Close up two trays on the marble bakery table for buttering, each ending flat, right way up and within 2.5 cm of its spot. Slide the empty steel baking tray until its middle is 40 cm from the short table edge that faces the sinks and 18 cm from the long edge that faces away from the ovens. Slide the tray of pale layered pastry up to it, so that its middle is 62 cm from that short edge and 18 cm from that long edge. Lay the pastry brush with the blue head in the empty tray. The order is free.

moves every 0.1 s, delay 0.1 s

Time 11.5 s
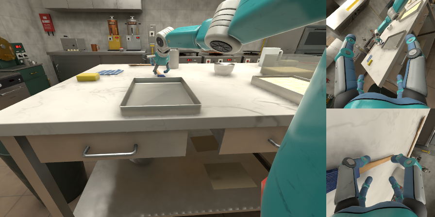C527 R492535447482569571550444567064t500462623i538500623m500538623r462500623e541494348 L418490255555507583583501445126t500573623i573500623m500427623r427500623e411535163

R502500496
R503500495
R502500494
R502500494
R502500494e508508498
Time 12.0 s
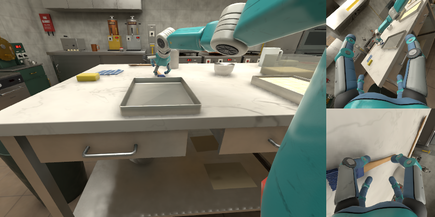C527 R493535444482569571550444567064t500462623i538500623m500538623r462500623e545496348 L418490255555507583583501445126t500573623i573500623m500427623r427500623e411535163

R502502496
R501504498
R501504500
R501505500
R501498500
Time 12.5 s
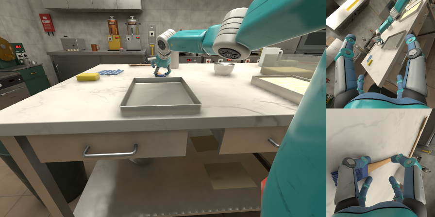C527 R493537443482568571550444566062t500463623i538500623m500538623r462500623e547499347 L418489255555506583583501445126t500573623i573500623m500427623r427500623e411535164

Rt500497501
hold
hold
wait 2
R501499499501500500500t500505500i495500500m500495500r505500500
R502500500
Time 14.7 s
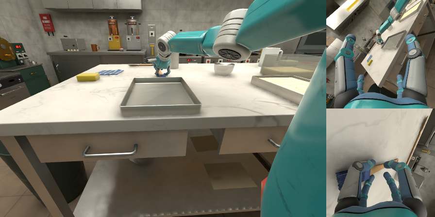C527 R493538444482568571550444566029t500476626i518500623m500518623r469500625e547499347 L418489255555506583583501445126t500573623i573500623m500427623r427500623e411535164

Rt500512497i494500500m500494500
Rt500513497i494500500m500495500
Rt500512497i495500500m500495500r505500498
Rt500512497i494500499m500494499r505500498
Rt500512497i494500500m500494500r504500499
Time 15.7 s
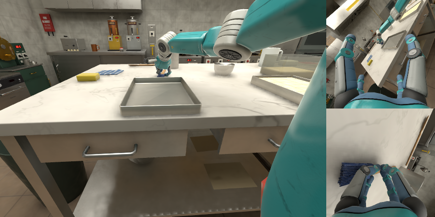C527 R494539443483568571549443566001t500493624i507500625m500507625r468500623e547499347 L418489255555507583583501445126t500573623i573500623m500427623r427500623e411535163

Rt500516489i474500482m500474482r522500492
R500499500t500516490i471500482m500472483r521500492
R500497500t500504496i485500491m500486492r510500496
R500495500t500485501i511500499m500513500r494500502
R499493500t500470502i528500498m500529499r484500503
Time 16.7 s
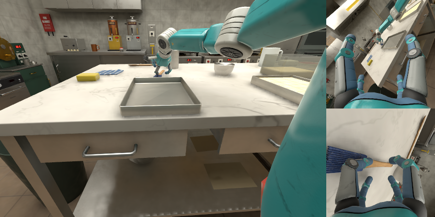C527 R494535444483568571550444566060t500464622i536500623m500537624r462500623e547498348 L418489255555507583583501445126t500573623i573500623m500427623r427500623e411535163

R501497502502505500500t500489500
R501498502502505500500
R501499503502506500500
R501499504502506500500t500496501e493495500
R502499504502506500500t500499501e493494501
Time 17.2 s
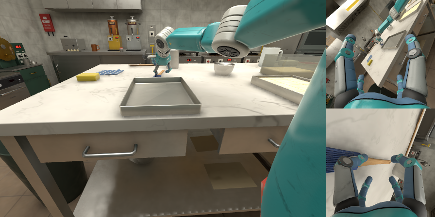C527 R495534445489566575556442560071t500455622i538500623m500539623r462500623e545497348 L418489255555507583583501445126t500573623i573500623m500427623r427500623e411535164

R503499503502506500500t500502501e493496500
R502499503502506500500t500505501
R502500503502505500500t500507501
R501500502501504501500t500506500
R501499501501503501500e496495501
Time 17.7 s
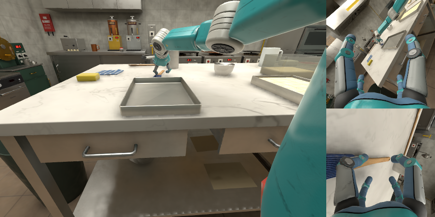C527 R495534447497563578562440551068t500458624i538500623m500539623r462500623e541495348 L418489255555507583583501445126t500573623i573500623m500427623r427500623e411535163

hold
hold
hold
hold
R499499498500502500500
R497500497500503500500
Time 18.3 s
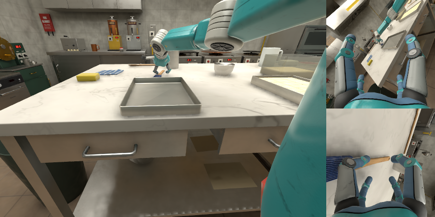C527 R496534448499562578564440549065t500461623i538500623m500539623r462500623e539494348 L418490255555507583583501445126t500573623i573500623m500427623r427500623e411535163

R495500497500503500500
R496499497500503500500
R495499496500503500500
R496499496500503500500
R497501498e494497500
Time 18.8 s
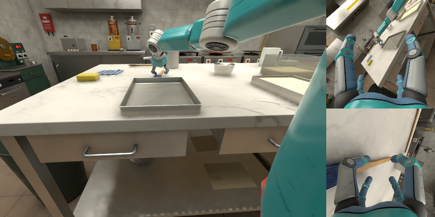C527 R493535446503563578566440545065t500461623i538500623m500539623r462500623e536494347 L418490255555507583583501445126t500573623i573500623m500427623r427500623e411535163

R499504499e496497500
R501504500
R501504499
R501498499
hold
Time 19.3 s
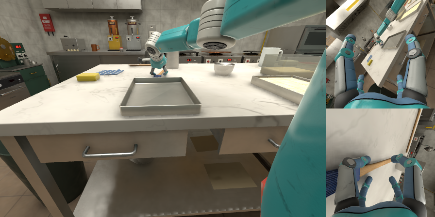C527 R492537446504562578567440544062t500463623i538500623m500539623r462500623e534493347 L418490255555506583583501445126t500573623i573500623m500427623r427500623e411535163

R501498500
hold
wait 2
Rt500501500i499500500m500499500r501500500
R501499499500501500500t500505500i495500500m500494500r505500500
hold
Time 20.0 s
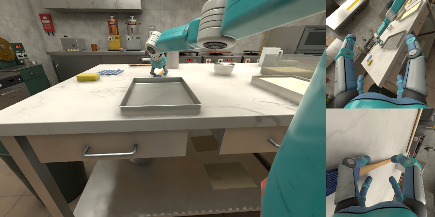C527 R492536446504563578567440545064t500462623i538500623m500539623r462500623e534493347 L418490255555507583583501445126t500573623i573500623m500427623r427500623e411535163

R500499499t500505500i495500500m500494500r505500500
R500500500t500505500i495500500m500494500r506500500
R501501500t500505500i495500500m500494500r506500500e498496501
Rt500505500i495500500m500494500r506500500
R501499500t500505500i495500500m500494500r506500500
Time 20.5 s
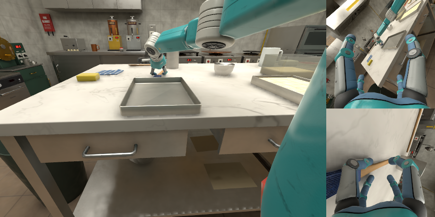C527 R492537446505563578567440544047t500470623i531500623m500530624r469500623e533492347 L418490255555507583583501445126t500573623i573500623m500427623r427500623e411535163

R500500499t500505500i495500500m500494500r506500500
R500500499t500505500i495500500m500494500r506500500
R501501499t500505500i495500500m500494500r506500500
R501501499t500505500i495500500m500494500r506500500
R501501499t500505500i495500500m500494500r506500500
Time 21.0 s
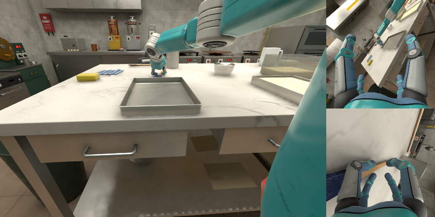C527 R492538446505563578567440544032t500477623i524500623m500522624r477500624e533492347 L418489255555507583583501445126t500573623i573500623m500427623r427500623e411535163

R501501500t500505500i495500500m500494499r501500499
Rt500505500i495500500m500494499
R501501500t500505500i495500500m500494500
Rt500505500i495500500m500495500
Rt500506500i495500500m500495500
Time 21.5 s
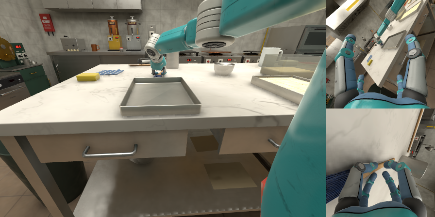C527 R492539446505563578567440544017t500484624i518500623m500514623r479500623e532492346 L418490255555507583583501445126t500573623i573500623m500427623r427500623e411535163

Rt500506500i494500500m500494500
Rt500501499i494500500m500494500
Ri494500500m500494500r501500500
Ri494500500m500495500
Ri494500499m500496499
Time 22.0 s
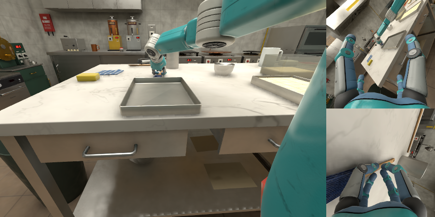C527 R492539446505563578567440544008t500486624i510500624m500507624r478500623e532492347 L418490255555506583583501445126t500573623i573500623m500427623r427500623e411535163

Rt500502499i496500498
Rt500508496i489500493m500489493r510500496
Rt500513493i481500487m500481487r518500491
Rt500517490i477500483m500476482r524500487
hold
Ri477500484m500485488
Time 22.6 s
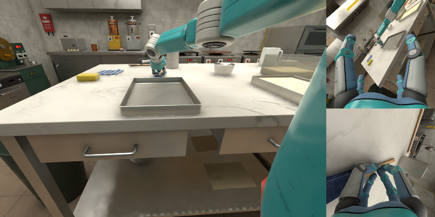C527 R492539446505563578567440544000t500486623i507500623m500493617r478500623e532492346 L418490255555506583583501445126t500573623i573500623m500427623r427500623e411535163

R502499499m500491492
R502493498
R501486496
R501479495t500516491i485500489m500495496r519500490 L501498499
R501477495t500512494i492500495m500502502r512500495
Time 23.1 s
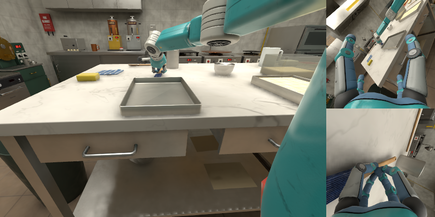C527 R493535445505563578567440544000t500484624i502500621m500490614r480500623e535491347 L418489255555507583583501445126t500573623i573500623m500427623r427500623e411535163

R501485497t500511495i495500496m500504503r509500496
R501494499
Rm500504503
Ri493500496
R501496499
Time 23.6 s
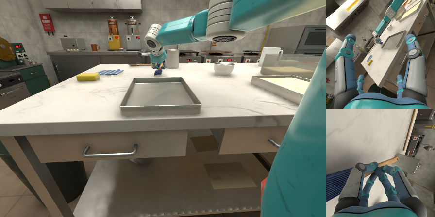C527 R493530444505563578567440544000t500483624i504500621m500490614r480500622e539489349 L418489255555507583583501445126t500573623i573500623m500427623r427500623e411535163

R500488496
R500480492500499500500
R501481479500497500500e529488505
R502486465500495500500
R503492454500494500500r510500496
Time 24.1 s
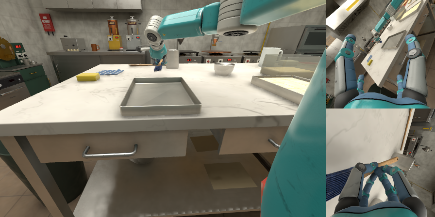C527 R493524437502563578566440546000t500483624i504500621m500490614r480500622e547486350 L418490255555506583583501445126t500573623i573500623m500427623r427500623e411535163

R503496447499493500500t500513494i491500494m500501502r512500495
R503498444499493500500t500515493i488500492m500499500r514500493
R503498444500493500500t500517492i486500491m500497499r517500492
R503499444500493500500t500518490i484500489m500496496r518500490
R502499444499492500500t500520489i483500487m500494495r520500489
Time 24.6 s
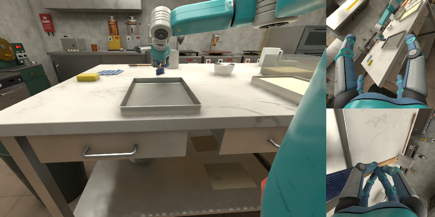C527 R495523405491563578558440555000t500483625i502500621m500489614r482500622e570480349 L418490255555506583583501445126t500573623i573500623m500427623r427500623e411535163

R502499444499492500500t500521488
R502499444500493500500
R502498444500493500500i485500489
R503499444500493500500
R502507449500493500500
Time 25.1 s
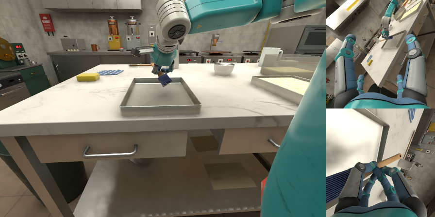C527 R496523378481563576550440562000t500481625i499500619m500486612r486500620e577478348 L418490255555506583583501445126t500573623i573500623m500427623r427500623e411535163

R502517455499494500500t500522489i489500492m500501500r511500495
R502523470499496500500t500519491i493500495m500504503r505500499
R501525486
R500518496t500516493i497500498m500508506r501500500
R500507499t500515493i497500498m500509506r500500501
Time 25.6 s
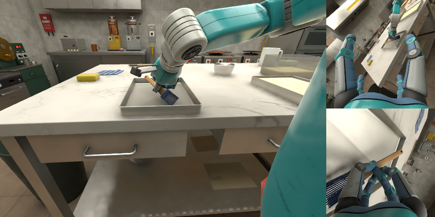C527 R496534361475563574545440566000t500480626i500500619m500486612r489500619e576485347 L418490255555507583583501445126t500573623i573500623m500427623r427500623e411535163

Ri497500498m500508506
hold
Rr504500498
R501500500
R501502500
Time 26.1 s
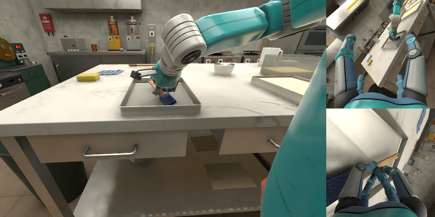C527 R496535361475563574545440566000t500482625i502500620m500488613r483500622e576487347 L418490255555507583583501445126t500573623i573500623m500427623r427500623e411535163

R501504500
R501505500
R501505500
R500504499
R500498499t500513494i494500496m500505504
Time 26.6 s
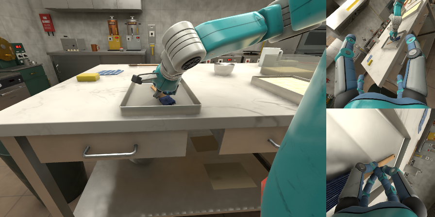C527 R496538361475563574546440566000t500483624i502500621m500489613r481500623e576488347 L418490255555507583583501445126t500573623i573500623m500427623r427500623e411535163

Rt500513494i493500495m500504503r511500495
hold
hold
hold
hold
hold
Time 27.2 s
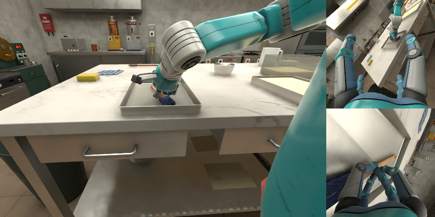C527 R496537361475563574545440566000t500483625i502500620m500489613r481500623e576488347 L418490255555507583583501445126t500573623i573500623m500427623r427500623e411535163

R500497500t500509495i499500498m500510506r507500496
Rt500497498i514500502m500527510r497500499
R501497500t500488499i527500503m500535510r489500501
Rt500485499i526500502m500537509r487500501
Rm500527504
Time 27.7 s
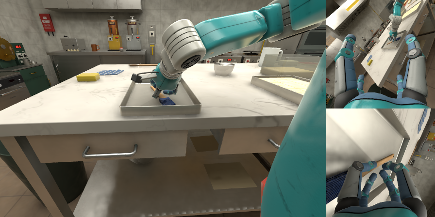C527 R496537361475563574545440566022t500476623i518500623m500512621r476500623e576488347 L418490255555507583583501445126t500573623i573500623m500427623r427500623e411535163

Ri509500500m500515501r494500500
Rr498500500
R500497499t500501500i498500500m500499500r501500500
R497487500500501500500t500505499i492500498m500493498r507500498
R492477502498502500500t500502500i499500500m500499500r502500500
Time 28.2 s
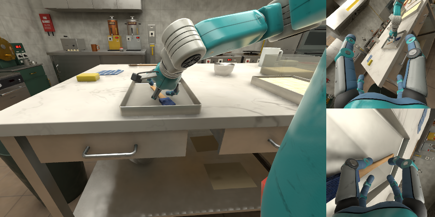C527 R496536361476563574545440566048t500469623i530500623m500530623r469500623e576488347 L418490255555507583583501445126t500573623i573500623m500427623r427500623e411535163

R479477507495506501500t500503500i496500499m500496499r504500499
R468481511492511501500t500499501i503500501m500503501r498500501
R462486512490512500500
R461489512490512500500
R464493510491512501500
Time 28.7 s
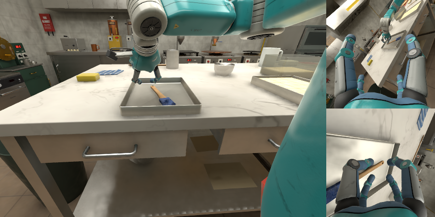C527 R479526366488574567558450565046t500470623i529500623m500529623r471500623e556488350 L418490255555507583583501445126t500573623i573500623m500427623r427500623e411535163

R468498509492511501500e459500499
R477505507494508501500e472495499
R487509504497504501500
R495506502499502501500
hold
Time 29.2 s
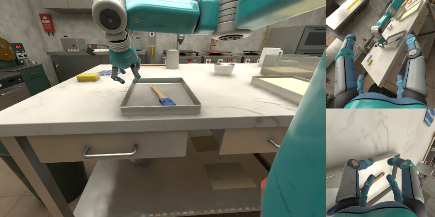C527 R468528369495580560566457561046t500470623i529500623m500529623r470500623e543488350 L418490255555507583583501445126t500573623i573500623m500427623r427500623e411535163

R501499499500500500500
hold
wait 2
R492504498
R485510496t500505500i495500500m500496500r504500500
R489517497m500495500r505500500
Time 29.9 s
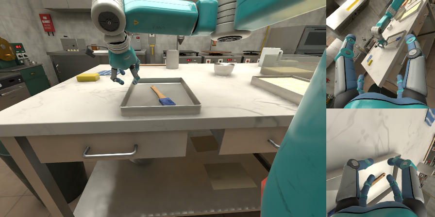C527 R467529369496580560567457561046t500470623i529500623m500529623r470500623e541489349 L418490255555507583583501445126t500573623i573500623m500427623r427500623e411535163

R497519499t500506500i494500500m500495500r505500500
R501514499t500506500i494500500m500495500r503500501
R501511500t500506500i494500500m500495500r499500503
R500508501t500506500i494500500m500495500r497500504
R500508501t500506500i494500500m500495500r496500505
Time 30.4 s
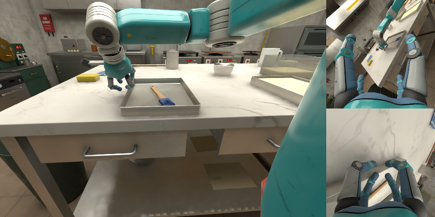C527 R464535369496579561567457561031t500479623i522500623m500523623r486500619e538492348 L418490255555506583583501445126t500573623i573500623m500427623r427500623e411536164

R500508501t500506500i494500500m500495500r496500505
Rt500506500i494500500m500495500r496500505
R499508502t500506500i494500500m500494500r497500504
R499509502t500506500i494500500m500494500r498500504
R500509501t500506500i494500500m500494500r498500504
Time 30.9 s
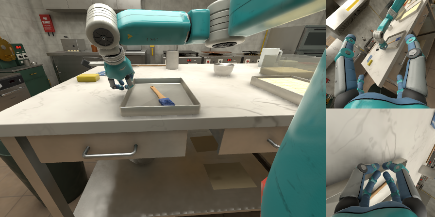C527 R464536369496580560567457561015t500488624i514500624m500516623r492500620e538493348 L418490255555506583583501445126t500573623i573500623m500427623r427500623e411536164

R500509501t500506499i493500499m500494499r498500503
R500509502t500506499i493500499m500494499r499500503
R500509502t500506499i494500499m500494500r500500503
R500510502m500494500
Rm500493499r500500502
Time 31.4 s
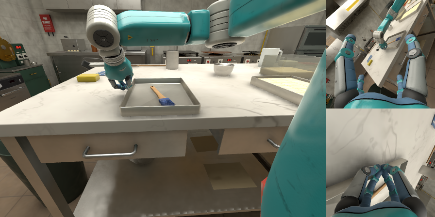C527 R464536369496580560567457561005t500492625i508500625m500510624r497500621e538493348 L418490255555506583583501445126t500573623i573500623m500427623r427500623e411536164

Rt500509496i491500496m500492496r501500499
Rt500508496i491500496
Rt500507496
Rt500507496i491500496m500492496r503500498
R500499500t500508496i490500496m500491496r504500498
